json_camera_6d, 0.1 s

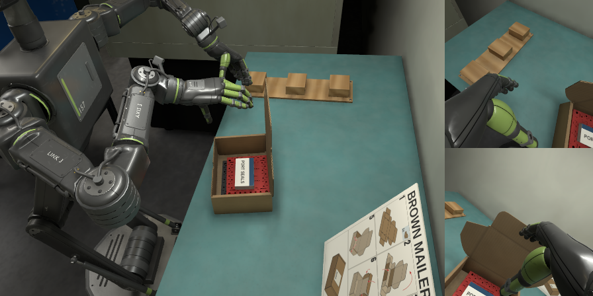R 14 -100 920, 54 51 67, 83 -42 -35, 96, tips 15 -12 123, 21 105 124, 4 106 125, -12 107 122, -27 101 104. L 42 -208 1169, 18 98 11, -77 21 -60, 96, tips 15 12 123, 21 -106 124, 4 -107 125, -12 -107 121, -28 -104 102. Base. Camera 1690, -11 -71 -69
{"right": {"position": [0.014, -0.100, 0.920], "rotation": [-0.101, -0.749, 0.655, 0.835, -0.422, -0.354], "gripper": 0.096, "thumb": [0.015, -0.012, 0.123], "index": [0.021, 0.105, 0.124], "middle": [0.004, 0.106, 0.125], "ring": [-0.012, 0.107, 0.122], "little": [-0.027, 0.101, 0.104]}, "left": {"position": [0.042, -0.208, 1.169], "rotation": [0.609, -0.020, -0.793, -0.773, 0.211, -0.599], "gripper": 0.096, "thumb": [0.015, 0.012, 0.123], "index": [0.021, -0.106, 0.124], "middle": [0.004, -0.107, 0.125], "ring": [-0.012, -0.107, 0.121], "little": [-0.028, -0.104, 0.102]}, "base": [0.000, 0.000, 0.000]}

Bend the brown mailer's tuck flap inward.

{"right": {"position": [0.051, -0.116, 0.893], "rotation": [-0.078, -0.730, 0.679, 0.775, -0.473, -0.419], "gripper": 0.096, "thumb": [0.015, -0.012, 0.123], "index": [0.021, 0.105, 0.124], "middle": [0.004, 0.107, 0.125], "ring": [-0.012, 0.107, 0.122], "little": [-0.028, 0.104, 0.102]}, "left": {"position": [0.053, -0.188, 1.113], "rotation": [0.632, -0.258, -0.731, -0.743, 0.069, -0.666], "gripper": 0.096, "thumb": [0.015, 0.012, 0.122], "index": [0.021, -0.105, 0.123], "middle": [0.004, -0.107, 0.125], "ring": [-0.012, -0.107, 0.121], "little": [-0.028, -0.104, 0.102]}, "base": [0.000, 0.000, 0.000]}
